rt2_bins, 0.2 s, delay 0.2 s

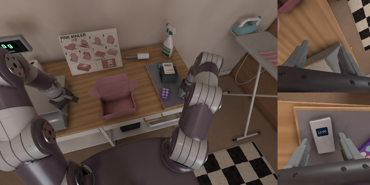R 455 -479 868, -1 1 -100, -21 98 1, 66. L 456 244 1022, 1 0 -100, -73 68 -1, 68. Base. Camera 43 -21 1678, 52 -15 -84, -27 -96 0

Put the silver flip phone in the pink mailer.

0 128 128 125 128 128 128 75 127 129 128 128 128 128 70 128 128 128
